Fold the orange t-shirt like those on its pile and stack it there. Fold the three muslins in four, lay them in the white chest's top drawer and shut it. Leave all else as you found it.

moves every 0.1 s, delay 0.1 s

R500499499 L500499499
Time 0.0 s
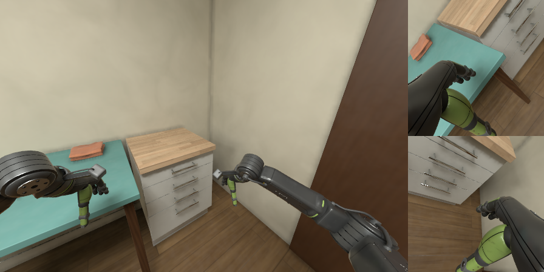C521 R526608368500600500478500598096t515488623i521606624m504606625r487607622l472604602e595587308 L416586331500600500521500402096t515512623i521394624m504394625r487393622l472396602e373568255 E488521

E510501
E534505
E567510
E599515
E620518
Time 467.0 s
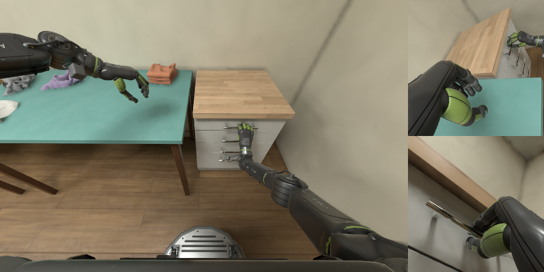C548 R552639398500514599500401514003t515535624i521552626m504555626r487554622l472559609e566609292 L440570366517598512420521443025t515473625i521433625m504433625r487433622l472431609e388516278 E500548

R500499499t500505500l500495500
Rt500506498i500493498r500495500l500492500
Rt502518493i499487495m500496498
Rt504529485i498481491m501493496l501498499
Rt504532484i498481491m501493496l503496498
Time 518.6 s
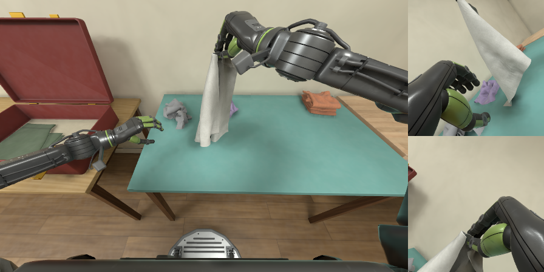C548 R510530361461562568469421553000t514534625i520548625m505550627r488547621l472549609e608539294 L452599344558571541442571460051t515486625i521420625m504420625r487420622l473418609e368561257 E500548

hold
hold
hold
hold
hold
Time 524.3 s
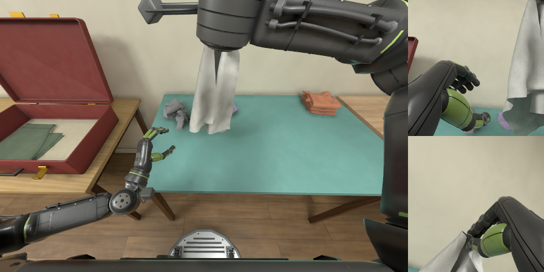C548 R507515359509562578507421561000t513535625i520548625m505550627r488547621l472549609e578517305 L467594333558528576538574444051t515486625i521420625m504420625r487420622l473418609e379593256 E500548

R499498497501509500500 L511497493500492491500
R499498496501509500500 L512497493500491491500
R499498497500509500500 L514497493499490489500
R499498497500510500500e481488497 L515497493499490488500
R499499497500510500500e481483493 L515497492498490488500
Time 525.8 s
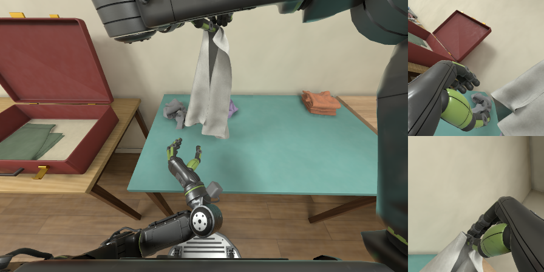C548 R505514356548561563538421548000t513535625i520548625m505550627r488547621l472549609e544496292 L486591324518510598594526479051t515486625i521420625m504420625r487420622l473418609e440630256 E500548

R498498498500509500500e477496489 L515497494499491488500e534496508
R498498497500509500500e478498490 L514498494499491489500e530494511
R499499497500508500500e482500492 L510498495500493491500e523495507
R499499498500505500500 L507499496500496493500
L504499497500498497500
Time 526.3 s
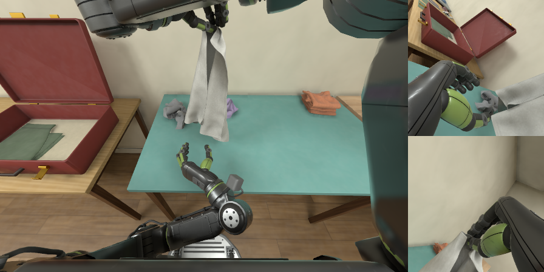C548 R504514355559562552547421540000t513535625i520548625m505550627r488547621l472549609e532494286 L494590321502510599600503498051t515486625i521420625m504420625r487420622l473418609e457628260 E500548

hold
L500499499500500500500
hold
hold
hold
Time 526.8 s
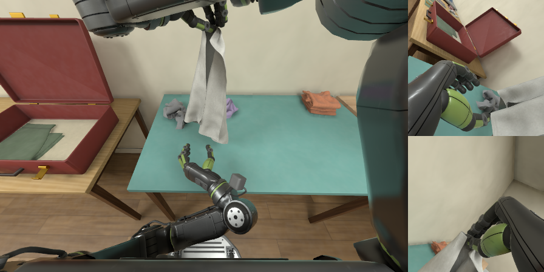C548 R504514355560562551547421540000t513535625i520548625m505550627r488547621l472549609e531495286 L494590321500510600600500500051t515486625i521420625m504420625r487420622l473418609e459628260 E500548

hold
hold
hold
hold
hold
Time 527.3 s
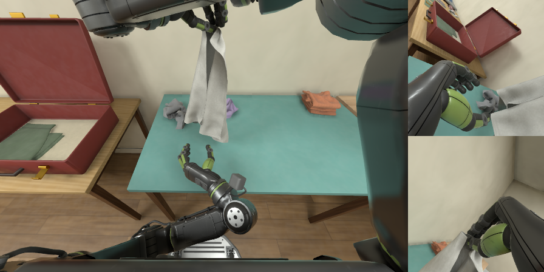C548 R504514355560562551547421540000t513535625i520548625m505550627r488547621l472549609e531495286 L494590321500510599600500500051t515486625i521420625m504420625r487420622l473418609e459628260 E500548

hold
hold
hold
hold
L501497503t500496500i500501500m500501500r500504500l500504500
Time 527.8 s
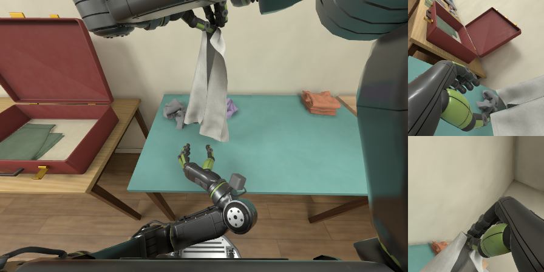C548 R504514355560562551547421540000t513535625i520548625m505550627r488547621l472549609e531495286 L494590321500510599600500500051t515486625i521420625m504420625r487420622l473418609e459628260 E500548

L501495505t501491499i500504500m500502500
L500496504t500496499i500501500m500501500l500503500
L500498501t500491499i500505500m500503500e499499505
Lt500499500i500501500m500501500
Lt500493499i500504499m500502499
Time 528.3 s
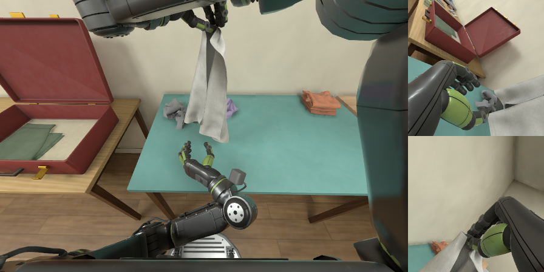C548 R504514355560562551547421540000t513535625i520548625m505550627r488547621l472549609e531495286 L495589323500510600600500500040t515478624i521424625m504422625r487423622l473422609e460627261 E500548

Lt500505501i500499500m500501500
Li500499500
L500499499t500506501i500499501
L499497502500503500500m500501500
L498494506500507500500e488499509
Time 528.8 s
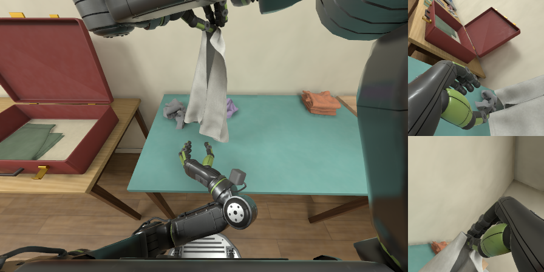C548 R504514355560562551547421540000t513535625i520548625m505550627r488547621l472549609e531495286 L495589323501510599600500499042t515481625i521424625m504424625r487423622l473422609e460627262 E500548

L497491510500509500500e483496518
L497490513500509500500e483493523
L499491515499506500500e488491525
L501492515e494489524
L502494516e497490519
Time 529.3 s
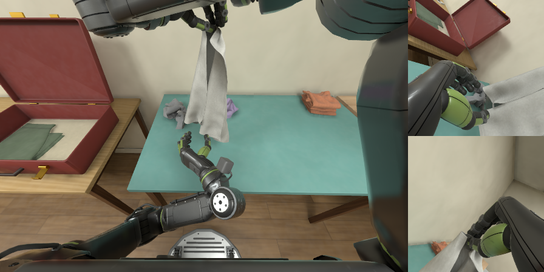C548 R504514355560562551547421540000t513535625i520548625m505550627r488547621l472549609e531495286 L494585330514511598599500486042t515482625i521425626m504424625r487423622l473422609e453625271 E500548

L502495516e499493513
L501497516e500496508
L501498517e500497506
L501499517e500497506
L501500516e500497506
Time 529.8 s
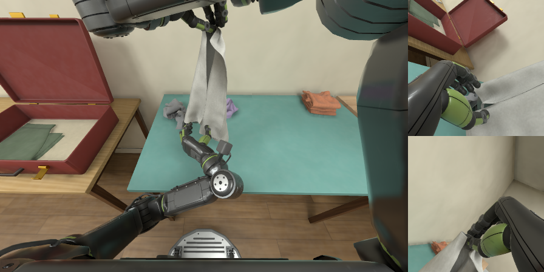C548 R504514355560562551547421540000t513535625i520548625m505550627r488547621l472549609e531495286 L495583340514511598599500486042t515482625i521425626m504424625r487423622l473422609e452621278 E500548

L502501512
L501500507
L501499503
hold
hold
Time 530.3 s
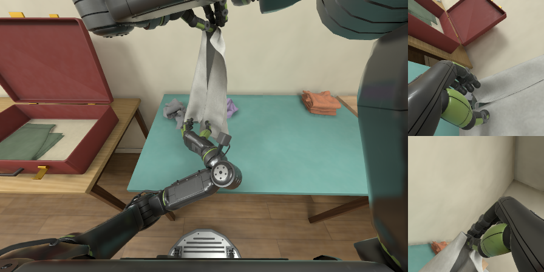C548 R504514355560562551547421540000t513535625i520548625m505550627r488547621l472549609e531495286 L495584345514511598599500486042t515482625i521425626m504424625r487423622l473422609e452620280 E500548

hold
Lt500497500i500503500m500502500r500503500l500502500
Lt500494500i500506500m500505500r500505500l500504500
Li500506500r500505500l500504500
L500499499t500495500i500506500m500505500r500505500l500504500
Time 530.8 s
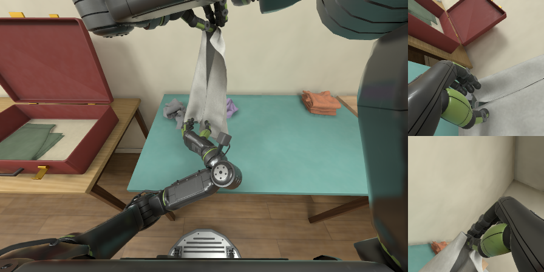C548 R504514355560562551547421540000t513535625i520548625m505550627r488547621l472549609e531495286 L495584345514511598599500486035t515478625i521428626m504427625r487427622l473424609e452620280 E500548

Lt500495500i500506500m500505500r500505500l500505500
Lt500495500i500506500m500505500r500505500l500505500
Lt500495500i500507500m500505500r500505500l500505500
Lt500495500i500507500m500505500r500505500l500505500
Lt500495499i500507499m500505500r500505500l500505500
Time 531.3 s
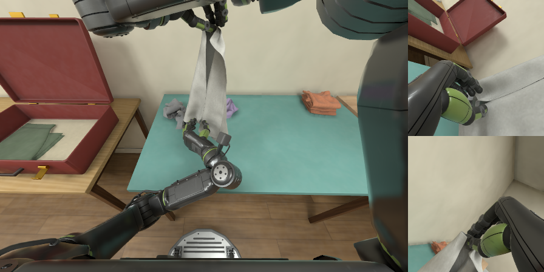C548 R504514355560562551547421540000t513535625i520548625m505550627r488547621l472549609e531495286 L495584345514511598599500486020t515471625i521438626m504435625r487434622l472431609e452620280 E500548

Lt500495499i500507499m500505500r500505500l500505500
Lt500495500i500506500m500505500r500505500l500505500
Lm500505500r500505500l500505500
Lt499497500i500505500m500505500r500505500l500506500
Lt499495500i500506499m500505500r500505500l500506500
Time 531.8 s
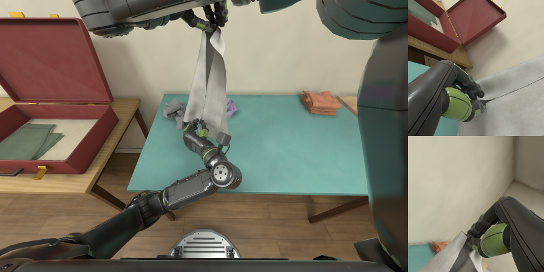C548 R504514355560562551547421540000t513535625i520548625m505550627r488547621l472549609e531495286 L495584345514511598599500486006t516465624i521446626m504442625r487441622l472438609e452620280 E500548

Lt500495500i500506499m500505500r500506500l500506500
L500499499m500505500r500506500l500506500
Lt500495500i500503499m500505500r500506500l500506500
L499500500501500500500t500493500m500505500r500505500l501506500
Lt500492499m500505500
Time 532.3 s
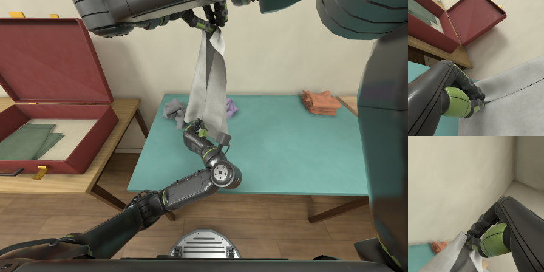C548 R504514355560562551547421540000t513535625i520548625m505550627r488547621l472549609e531495286 L495584345514511598599500486000t515462625i521451625m504449625r487450622l472447610e452620280 E500548

Lt501492499m500501500
L500499499t501491497i499505498m500502499
L500499500t502484495i499508497m501505498
Lt503477491i498511495m501507496
L499499500m501506497
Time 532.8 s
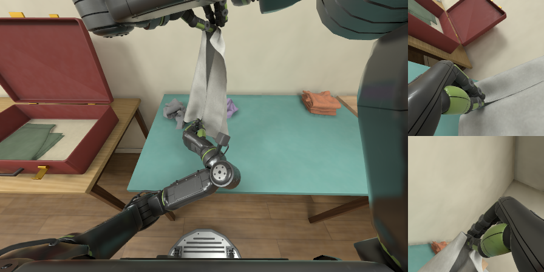C548 R504514355560562551547421540000t513535625i520548625m505550627r488547621l472549609e531495286 L494584345514510598599500486000t514459626i522452625m504452626r487453622l473452609e451620280 E500548

Lt503478492i498511495
hold
L500499499e502502496
L499499500m500506497e502503495
hold
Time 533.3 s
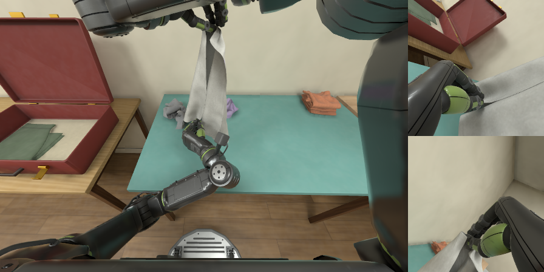C548 R504514355560562551547421540000t513535625i520548625m505550627r488547621l472549609e531495286 L494584346514510598599500486000t513457625i519450625m504452626r487453622l473452609e451620279 E500548

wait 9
Lt504480493l499499500
Lt503491496i501504498m500497499r500493501l498493501
Lt502510500i501488501m500482502r499482501l498484501
Lt502520500i501479500m500481500r499474501l500475500
Lt501522500m501483500r500482499l501483500
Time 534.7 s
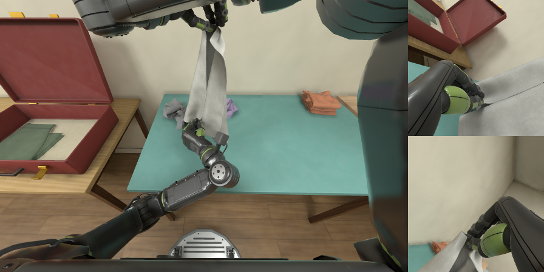C548 R504514355560562551547421540000t513535625i520548625m505550627r488547621l472549609e531495286 L494584346514510598599500486000t514457625i521447626m503448626r487446623l471445610e451621279 E500548

Li500487499m501489498r501490499l501492499
Lm501493499r501497499l501496499
hold
hold
Lt500501500
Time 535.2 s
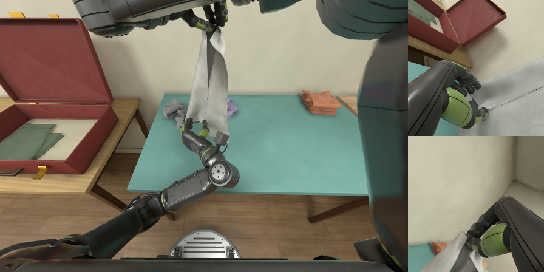C548 R504514355560562551547421540000t513535625i520548625m505550627r488547621l472549609e531495286 L494584346514510598599500486035t515478625i521428625m504428625r487427622l472426609e451621279 E500548

Ll500499500
L501500499
hold
hold
L501499499
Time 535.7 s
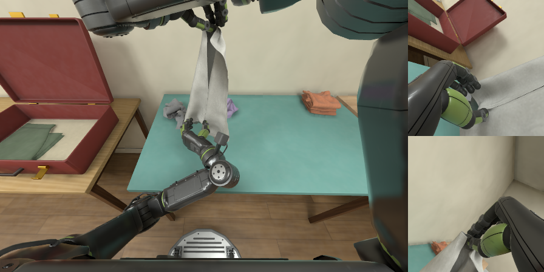C548 R504514355560562551547421540000t513535625i520548625m505550627r488547621l472549609e531495286 L494584346514510598599500486036t515479624i521428625m504427625r487427622l472425609e451621278 E500548

L502500499
hold
hold
L501499499
hold
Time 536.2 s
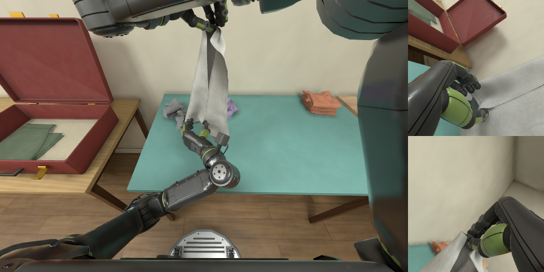C548 R504514355560562551547421540000t513535625i520548625m505550627r488547621l472549609e531495286 L494585346514510598599500486036t515479624i521428625m504427625r487427622l472425609e452621278 E500548

hold
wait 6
L501500501e498497504
L502501504e497495507
L502501507
L502501508
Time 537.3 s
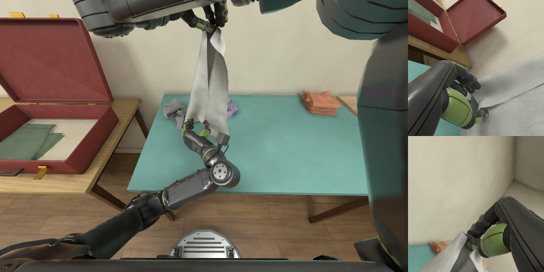C548 R504514355560562551547421540000t513535625i520548625m505550627r488547621l472549609e531495286 L495585347514510598599500486036t515479624i521428625m504427625r487427622l472425609e451620280 E500548

L503501508
L503502508
L502501506e499497506
L501500503e497495508
L501499501
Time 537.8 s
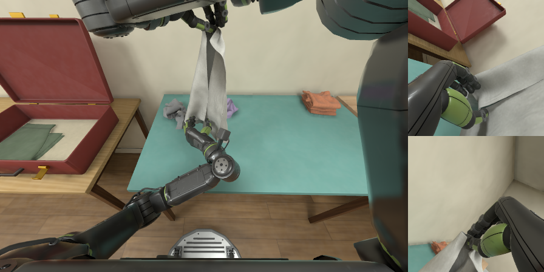C548 R504514355560562551547421540000t513535625i520548625m505550627r488547621l472549609e531495286 L496586352514510599599500486036t515479624i521428625m504427625r487427622l472425609e452619282 E500548

hold
hold
L500499499
hold
hold
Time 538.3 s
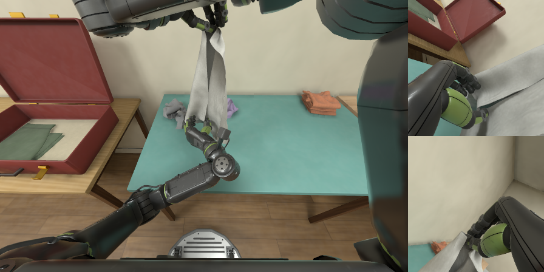C548 R504514355560562551547421540000t513535625i520548625m505550627r488547621l472549609e531495286 L496587352514510598599500486036t515479624i521428625m504427625r487427622l472425609e451618283 E500548

hold
hold
hold
hold
hold
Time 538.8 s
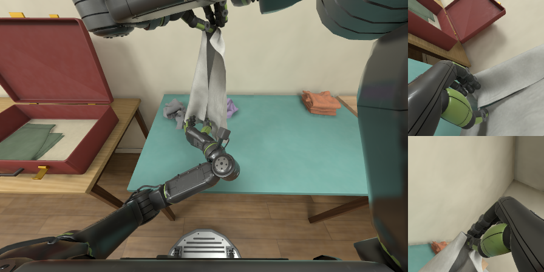C548 R504514355560562551547421540000t513535625i520548625m505550627r488547621l472549609e531495286 L496587352514510598599500486036t515479624i521428625m504427625r487427622l472425609e451618283 E500548

hold
Lt500494500i500504500m500505500r500506500l500505500
hold
Lr500506500l500505500
Lt500495500i500504500m500505500r500506500l500505500
Lt500496500i500504500m500505500r500506500l500505500
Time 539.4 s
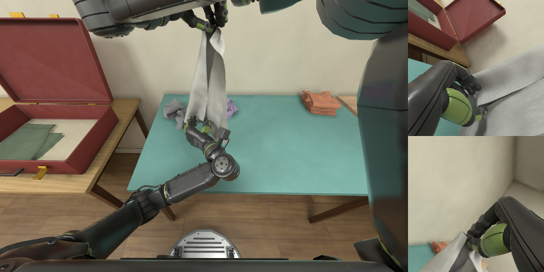C548 R504514355560562551547421540000t513535625i520548625m505550627r488547621l472549609e531495286 L496587352514510598599500486027t515474624i521431625m504432625r487433622l472429609e451618283 E500548

Lt500496500r500506500l500505500
Lt500496500i500504500m500505500r500506500l500505500
Lt500495500i500504500m500505500r500506500l500506500
Lt500495500i500504500m500505500r500506500l500506500
Lt500495500i500504500m500505500r500506500l500506500
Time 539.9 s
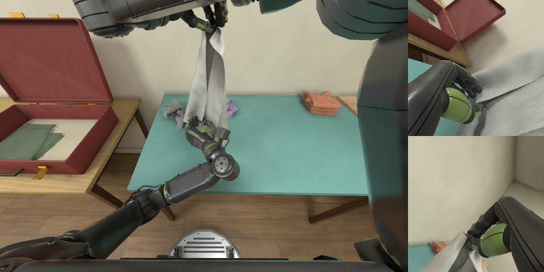C548 R504514355560562551547421540000t513535625i520548625m505550627r488547621l472549609e531495286 L496587352514510598599500486015t515468625i521437625m504439625r487442622l472437609e451618283 E500548

Lt500495500i500504500m500505500r500506500l500506500
Lt500495500i500504500m500505500r500506499l500506500
Lt500495500i500504500m500505500r500506499l501506500
Lt500495500i500504500m500505500l501506500
Lt500494500i500505500m500505500
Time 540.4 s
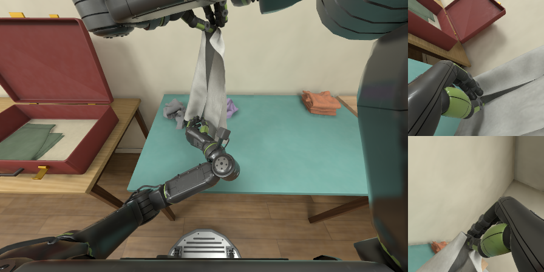C548 R504514355560562551547421540000t513535625i520548625m505550627r488547621l472549609e531495286 L496587352514510598599500486001t515460625i521443625m504446625r487451621l472447610e451618283 E500548

Lt500494500i500505500m500505500
Lt500494499i500506499m500505499
Lt500495499i500507499
Lt499497498i500507498
Lt499496499m500502499
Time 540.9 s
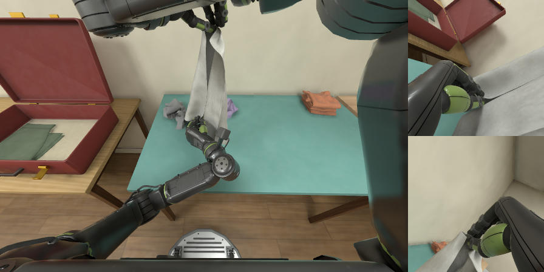C548 R504514355560562551547421540000t513535625i520548625m505550627r488547621l472549609e531495286 L496587352514510598599500486000t516459626i521446626m504450626r487453621l473451609e451618283 E500548

Lt500486496m500504498
Lt501479494i499508497m500505498
Lt502474491i499511496m501507497
L501499500
hold
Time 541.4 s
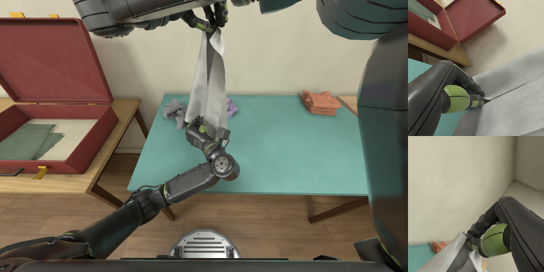C548 R504514355560562551547421540000t513535625i520548625m505550627r488547621l472549609e531495286 L496587352514510598599500486000t516457626i521446626m503452626r487453621l473451609e451618283 E500548

hold
L501498499
L501498500
L501499500
hold
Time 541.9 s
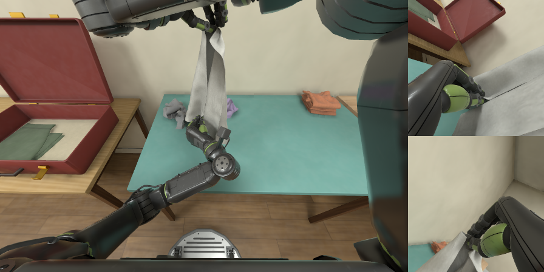C548 R504514355560562551547421540000t513535625i520548625m505550627r488547621l472549609e531495286 L496586353514510598599500486000t516456625i522446627m504452626r487453621l473451609e451618283 E500548

L501499500
hold
hold
L501499499
L501499500
hold
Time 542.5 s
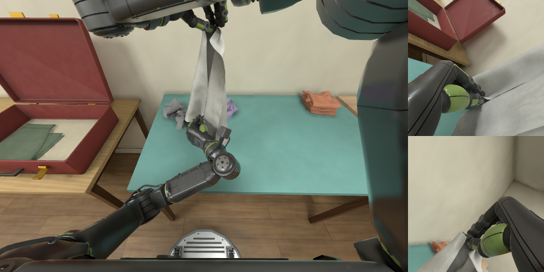C548 R504514355560562551547421540000t513535625i520548625m505550627r488547621l472549609e531495286 L497587353514510598599500486000t516456625i522446627m504452626r487453621l473451609e452618283 E500548

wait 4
L500499499500500501500
R501499498500499500500 L499499498503502502500
R501499498500497500500 L497499498507504502500
R501498498500494501500 L495499497511506503500
R501499498499492501500e516498503 L493498497514508504500
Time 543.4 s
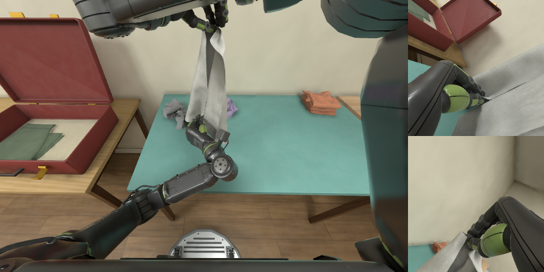C548 R504514355559562552546421541000t513535625i520548625m505550627r488547621l472549609e532494286 L496586353517506598599503483000t516456625i522446627m504452626r487453621l473451609e448618283 E500548

R502499499499492501500 L492498497514509504500
R502499499500493501500e516500505 L493499498513509505500e466496500
R502498499500493501500 L493498498511509506500
R502499499499493501500e517501506 L492497499510509506500
R502498498499493501500 L492496499508510507500
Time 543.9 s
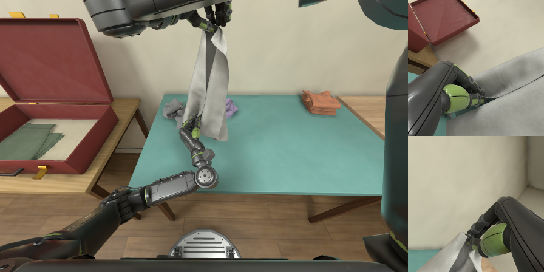C548 R505514355550563559541423548000t513535625i520548625m505550627r488547621l472549609e541493287 L493585352533485593594517470000t516455625i522446627m504452626r487453621l473451609e431617282 E500548

R503499499500493501500e517502505 L492495499507509509500t501479492
R503499499500493501500 L492495500507509510500
R504499499500493501500e514496497 L492495501507509510500
R505499499500493501500e514493493 L492494500507508511500
R505499499499493501500e514494493 L491494500507508512500
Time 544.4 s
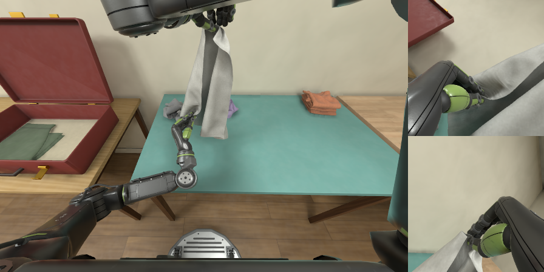C548 R505514355540564565535423554000t513535625i520548625m505550627r488547621l472549609e550492288 L489583352551479583583537458000t516455625i522446627m504452626r487453621l473451609e414611282 E500548

R506499499499493501500e515496495 L491493501508509512500
R506500499499493501500 L492493502508510511500
R506499500500493501500 L492493502508510510500
R507499500500493501500 L492493501508510510500
R507500499500494501500 L492493501507510510500
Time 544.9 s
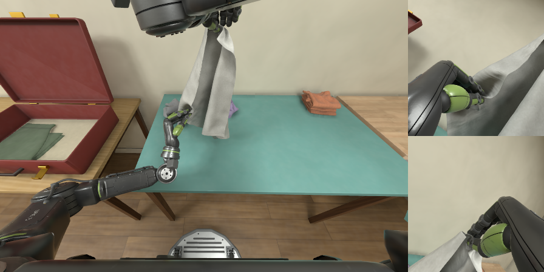C548 R507514356530566569529425559000t513535625i520548625m505550627r488547621l472549609e559491286 L484580353569481570565560453000t516455625i522446627m504452626r487453621l473451609e398600281 E500548

R506499499500494501500 L492492502505510510500
R505499500499493500500 L493492502504509512500
R506500500499493500500 L493491501504508513500
R507500500500494501500 L493491501503506513500
R507500499500495501500 L493491501502504513500
